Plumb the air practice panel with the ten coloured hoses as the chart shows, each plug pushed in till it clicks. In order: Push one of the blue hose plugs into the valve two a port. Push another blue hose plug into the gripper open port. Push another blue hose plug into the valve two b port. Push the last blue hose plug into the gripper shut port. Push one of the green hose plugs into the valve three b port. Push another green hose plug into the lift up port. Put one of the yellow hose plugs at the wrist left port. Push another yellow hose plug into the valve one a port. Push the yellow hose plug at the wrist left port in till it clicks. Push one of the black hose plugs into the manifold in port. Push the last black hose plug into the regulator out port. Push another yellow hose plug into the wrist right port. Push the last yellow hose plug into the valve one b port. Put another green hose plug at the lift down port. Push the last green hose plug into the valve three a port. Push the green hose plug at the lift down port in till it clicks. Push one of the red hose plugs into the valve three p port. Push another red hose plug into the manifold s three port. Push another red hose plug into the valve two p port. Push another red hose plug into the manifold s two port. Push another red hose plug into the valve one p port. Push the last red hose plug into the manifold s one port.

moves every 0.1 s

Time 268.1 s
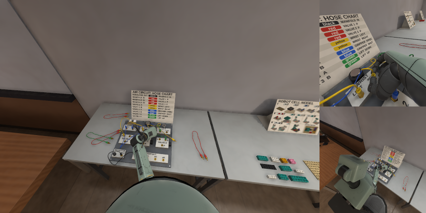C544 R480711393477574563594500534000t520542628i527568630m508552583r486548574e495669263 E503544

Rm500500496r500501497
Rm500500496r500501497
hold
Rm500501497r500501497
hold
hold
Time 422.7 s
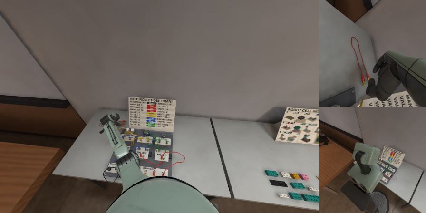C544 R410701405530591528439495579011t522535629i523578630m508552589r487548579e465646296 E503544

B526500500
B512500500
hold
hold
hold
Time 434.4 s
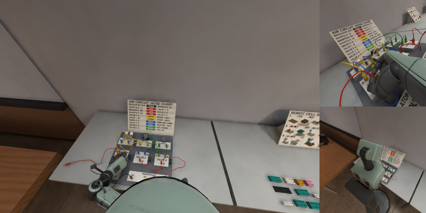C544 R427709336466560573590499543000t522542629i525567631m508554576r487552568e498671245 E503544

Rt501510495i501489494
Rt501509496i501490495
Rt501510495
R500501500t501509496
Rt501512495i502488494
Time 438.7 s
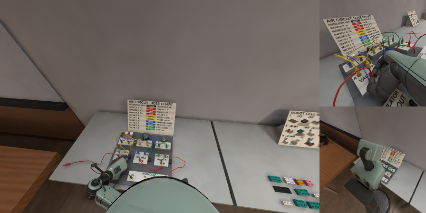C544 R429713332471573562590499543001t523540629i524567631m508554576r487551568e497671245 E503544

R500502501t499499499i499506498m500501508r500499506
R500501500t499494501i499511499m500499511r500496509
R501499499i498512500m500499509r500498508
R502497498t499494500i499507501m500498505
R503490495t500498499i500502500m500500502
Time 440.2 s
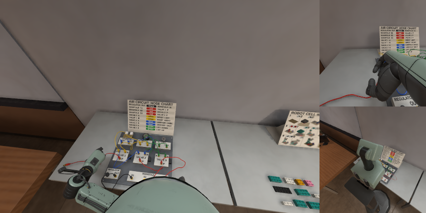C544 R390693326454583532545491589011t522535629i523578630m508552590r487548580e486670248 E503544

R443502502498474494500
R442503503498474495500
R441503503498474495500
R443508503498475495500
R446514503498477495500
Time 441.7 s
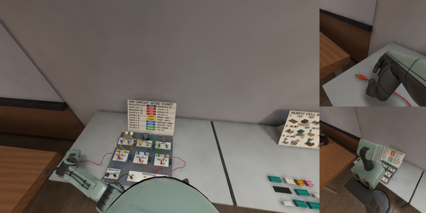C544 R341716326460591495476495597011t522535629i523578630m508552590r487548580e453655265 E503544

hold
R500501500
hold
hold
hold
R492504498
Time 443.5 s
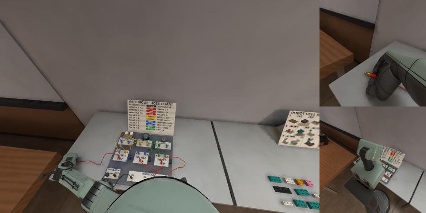C544 R332725324459591495476494597009t523536628i524576630m508552590r487548580e441646268 E503544

Ri501495500
Ri500495500
Rt499501501
Rt499502500i500495500
Rt499503500i500495500
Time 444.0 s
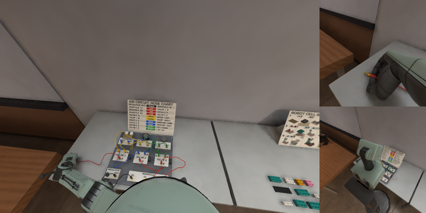C544 R332725324459591496476494597002t523540628i524569631m508552590r487548580e441646268 E503544

R501502500t500499500i500499500
R501503500t500506497i501494496m500500498r500500498
R501505500t502513494i503488492m500499496r500500496
R501505500t502518491i504483489
R501505500i503484490m500500496r500500496
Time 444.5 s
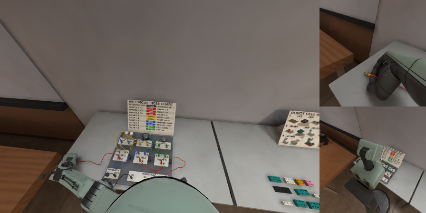C544 R332725324459591496476494597000t523541627i525567630m508552586r487548576e441646268 E503544

Rt502518492i503483490m500500496r500500497
Rm500500496r500500497
R501501500t501517492m500500496r500501497
R501496500m500500496r500501497
R500490500
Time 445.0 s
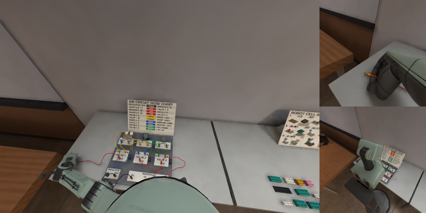C544 R332725324460591496476494597000t523542627i525568630m508552581r487549572e442647267 E503544

R500484500t501513494i503486492m500500497r500501497
R501483500t501509496i502490494m500500497r500501497
R501485500t500507498i501492496m500501497r500501497
R500491500r500501498
Rm500502499r500502499
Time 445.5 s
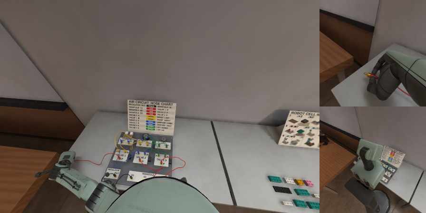C544 R332717324459591496476494597000t522542628i525567630m508553576r487551567e444649266 E503544

hold
hold
hold
R502491500
R506483499
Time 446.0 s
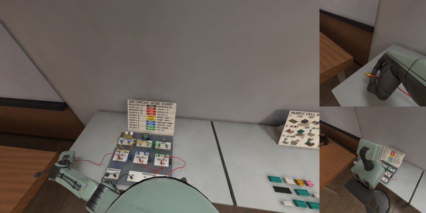C544 R333714324459591496476494597000t522542628i525567630m508554575r487552567e445650266 E503544

R515480496t502508496i502491495
R523481493t502510495i502489494
R530480492t502512494i502488493
R533480492t502514493i503486492
R536479490500499498500t503517491i504484490
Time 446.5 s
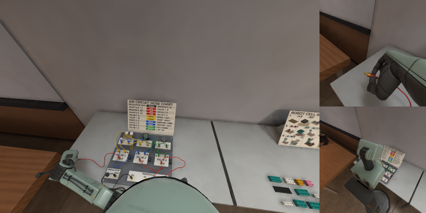C544 R348703320459591496477494597000t523542628i525567630m508554575r487552567e459660261 E503544

R541476489502499495500t503518491i504483489
R545473487503499492500t503519491i504482489
R546472486505498489500
R546472487506497486500
R546472487507497484500
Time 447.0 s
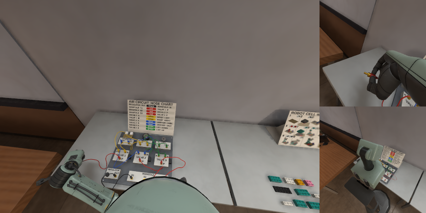C544 R374688313476597504472489595000t523543628i524567631m508554575r487552567e474666254 E503544

R546472487508498482500
R545472486508498480500
R546473486508498479500
R548477487508499478500
R549485489508500477500
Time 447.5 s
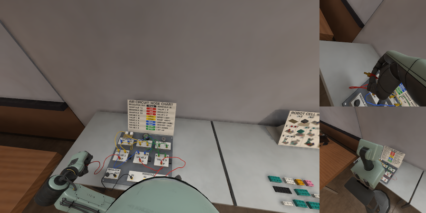C544 R398674307508598518465486593000t523543628i524567631m508554575r487552567e478668250 E503544

R551496491507501477500
R553506493507502477500
R553513494506503478500
R553517495506504478500
R552518496505504480500
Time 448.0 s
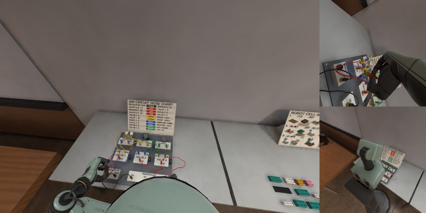C544 R432678303549582529464489592000t523543628i524567631m508554575r487552567e492671245 E503544

R552519496504505482500
R553519496503505483500
R554518495502505485500
R554518496502505488500
R551518496502504491500
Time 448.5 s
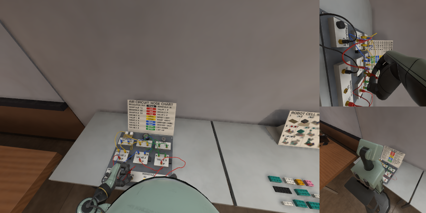C544 R463687301571565527470493595000t523543628i524567631m508554575r487552567e513671240 E503544

R546517496501503493500
R540517497500502495500t502517491
R533518498t502515492i504483490
R525519498t502511495i503487493m500501499r500500499
R515520499t501508497i502490495
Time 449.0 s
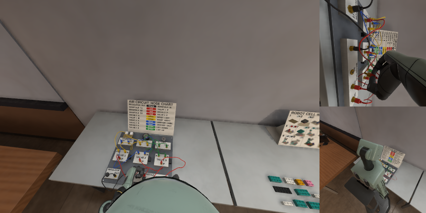C544 R481697299575561526472495596000t523542629i526567631m508555575r487552567e532667235 E503544

R507519499
R502516500m500499501r500500501
R500511500
R500505500500500500500
hold
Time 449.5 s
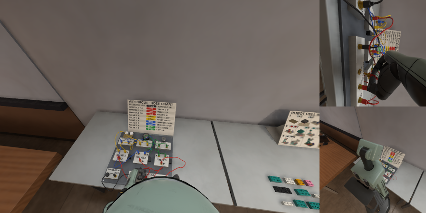C544 R483704299575560526471495596000t523542629i525567631m508554575r487552567e534666234 E503544

hold
hold
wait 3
R498502499
R496504499499499499500
R497504500
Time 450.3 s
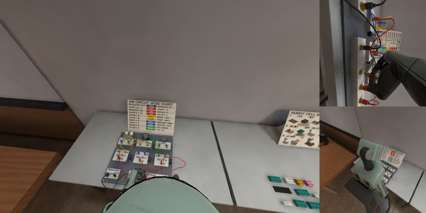C544 R482705299576560526471496595000t523542629i525567631m508554576r487552567e533666235 E503544

R499505500
R500505500
R500504500
R499504500
R499504500
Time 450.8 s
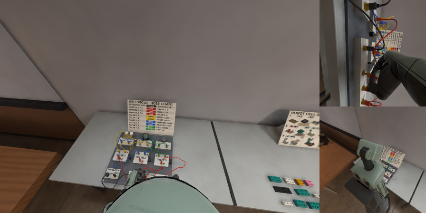C544 R481707299576560526471496596000t522542629i525567631m508554576r487552567e533667235 E503544

hold
Rt502511495i502489493
Rt503513494i503487492
Rt503515493i503485491
Rt503516491i503483489
Rt503518490i501481487
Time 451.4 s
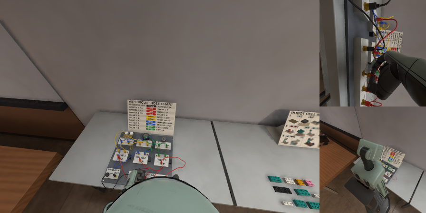C544 R481707299576560526471496596000t522542629i527567631m508554576r487552567e533667235 E503544

Rt504519489
hold
hold
Rt504517491i504483489
Rt504513493i503486491
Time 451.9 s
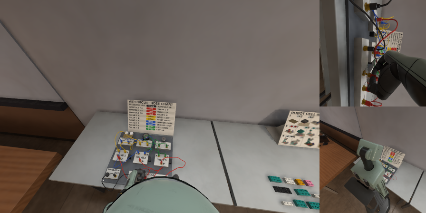C544 R481707299576560526470496595000t522542629i524567631m508554576r487552567e533667235 E503544

R498501500t504511495i503488493
R496501499t503509496i502490494
R495502498t503508496i501491494
R495503498t503507497
R496502499t503507497i501492495
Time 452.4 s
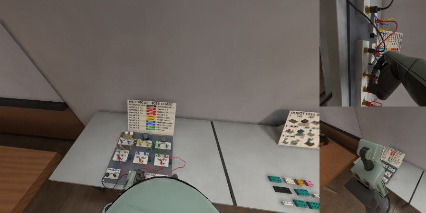C544 R480708298576560526471496595000t523542629i525567631m508554576r487552567e532667236 E503544

R497502499t503506498i501493496
R498503500
R499503500
Ri501494496
Rt502506498
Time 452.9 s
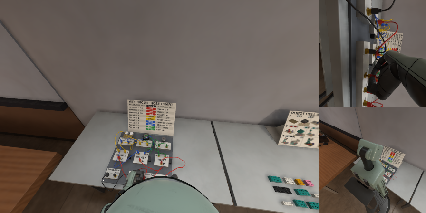C544 R479708298576560526471496595000t523541629i525567631m508554576r487552567e531667236 E503544

hold
Rt502505498i501494497
hold
R500501500
Rt502507497i502492496m500500501r500499501
R500502500t502513493i502487492m500500502r500499502
R500503500t502513494i502488493r500499501
Rt501504498i501496498m500500499r500501500
Rt500499500i500501500r500501499
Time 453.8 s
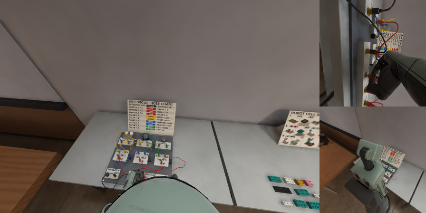C544 R479709298576560526471496595000t523541629i524568631m508554577r487551569e531667236 E503544

Rr500501499
Rt500498500i500501500
Ri500501500
Rt501496500i500503500
Rt500495500i499508499m500499504r500498503
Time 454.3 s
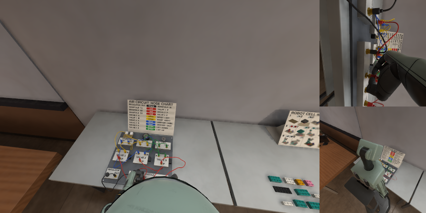C544 R479709298576560526471496595005t523538629i524571631m508554576r487552568e531667236 E503544

Rt500497500i499508499m500499507r500497507
Rt499500500i499507499m500501508r500497508
Rt499502500m500500507r500498508
Ri500501500m500500507
Rr500500503
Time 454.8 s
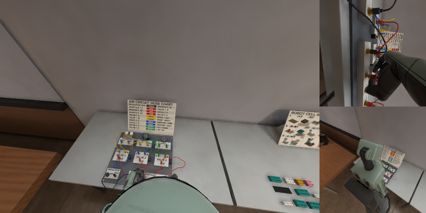C544 R479709298576560526471496595009t522537629i523579630m508553587r487548578e531667236 E503544

R503498500i500499500
R506497500m500500502r500500501
Rt500503500i500496500
hold
R500499500i500496500
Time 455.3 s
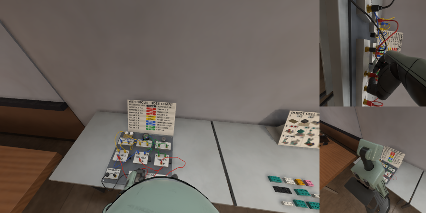C544 R480708298576560526471496595005t522540629i524575630m508553590r487548579e532667236 E503544

Ri501496500
Rt500501500i501496500
Ri501496500
Rt500503500i500496500
Rt500502499i500497499m499500500
Rt501510495i501490495m500500497r500500498
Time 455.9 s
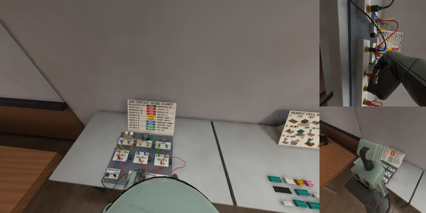C544 R481708298576560526471496595001t522541629i524571631m508553590r487548579e532667236 E503544

Rt502517491i503484491m500499496r500500496
Rt503519490i504482490
Rm500500496r500500496
Rt502518490m500500496r500500497
Rm500500496r500500497
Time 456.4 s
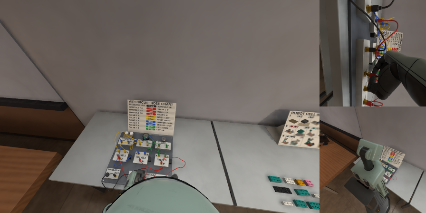C544 R481708298576560526471496595000t523543628i524569630m508552583r487548574e532667236 E503544

Rm500500496r500501497
hold
R500501500m500500496r500501497
R500503500
R501506499m500501497r500501497
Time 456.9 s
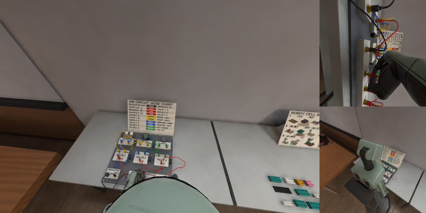C544 R480709298576560526471495596000t522544628i524569630m508552578r487550570e532667236 E503544

R501508499
R501509500
R501509500t504517491m500501499r500501499
R501508500
hold
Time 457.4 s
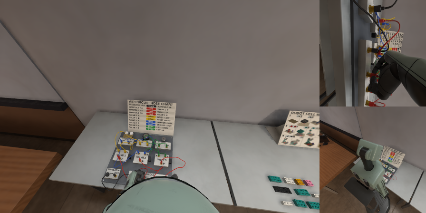C544 R480711298575560526471495596000t520544627i524569630m508554576r487551567e532667236 E503544

R502507500
R502507500
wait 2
R502505500t504515492i503484491m500500501r500500501
R502503500t503506497i501493496m500499506r500498505
R502502500t502495501i499504500m500498509r500499506
R501501500t502491502i497508500m500500507r500497509
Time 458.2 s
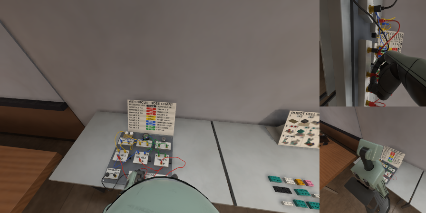C544 R480711298575561526471495596000t520543627i525570630m508553581r487550571e532667236 E503544

R501500500t502491503i498509501m500500507r500498508
R499498500t501494501i499507501m500500506r500499506
R495491504t500498500i499502500
R490482510t500500499i500499500m499500503
R486474514t500501500
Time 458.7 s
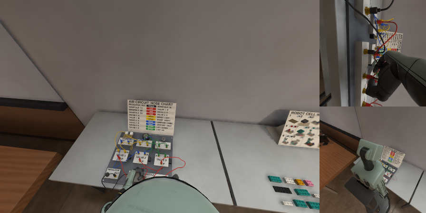C544 R479708299576560526471496595012t522534629i523579630m508552589r487548580e529668236 E503544

R483466517
R478459520
R473454521
R467453519
R461455516
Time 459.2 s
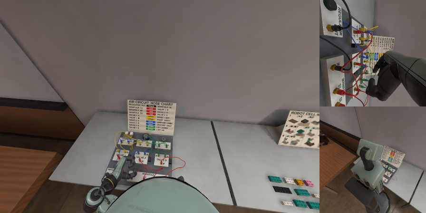C544 R465684310575561525471496596011t522535629i523578631m507552590r487548580e510671240 E503544

R455462514
R450468514
R447471515
R446474515
R446475515
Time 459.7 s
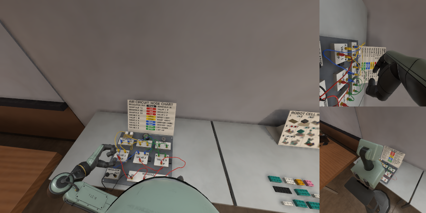C544 R440667318576560526471496596011t523535629i523578631m507552590r487548580e477667251 E503544

R448477514
R451483513
R455490512
R460495511
R466499510
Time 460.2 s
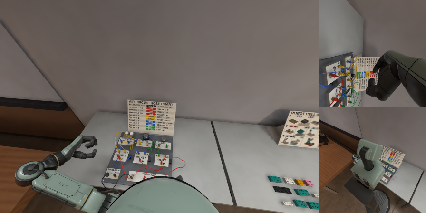C544 R411657326576559525471496596011t523535629i523578631m507552590r487548580e452656259 E503544

R472502508
R478503506
R485502504
R491500502
R495500501
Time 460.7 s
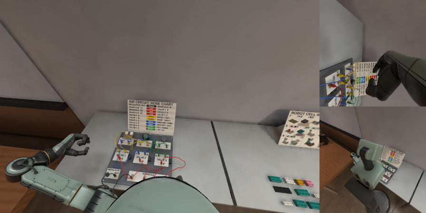C544 R399657329576560526471496596011t523535629i523578631m507552590r487548580e444650261 E503544

hold
hold
hold
hold
hold
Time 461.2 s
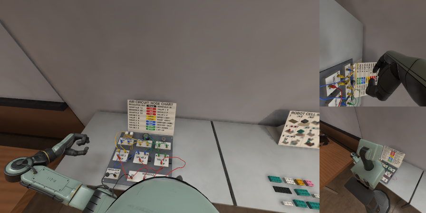C544 R399657329576560526471496595011t523535629i523578631m507552590r487548580e444650261 E503544

hold
hold
hold
hold
hold
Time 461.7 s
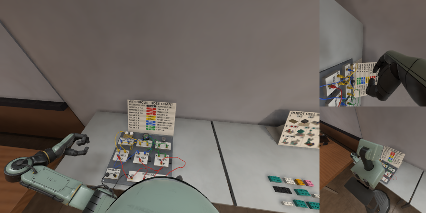C544 R399657329576560526471496595011t523535629i523578631m507552590r487548580e444650261 E503544

done
